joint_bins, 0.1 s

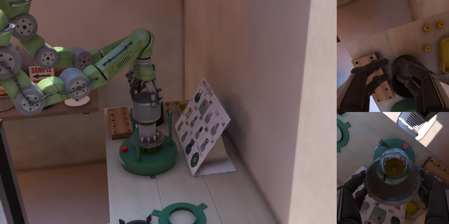R joints -22 20 61 37 105 165 1, 563 -8 312, 0 -1 -100, -59 81 -1, 106, tips 19 -62 148, 18 61 148, -18 61 148, -18 -61 148. L joints 26 26 34 42 136 125 -87, 570 439 161, 0 0 -100, 95 -30 0, 18, tips 18 17 146, 18 -17 146, -18 -16 146, -18 16 146. Torso joints 815. Base. Camera 433 -1443 1034, 13 87 -48, 99 -17 -2

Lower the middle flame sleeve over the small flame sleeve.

128 128 126 129 129 127 129 185 128 128 128 128 128 128 128 128 128 128 128 128 128 128 128 128 128 128 128 36 128 128 128 128 128 128 128 128 128 128 128 128 128 128 128 128
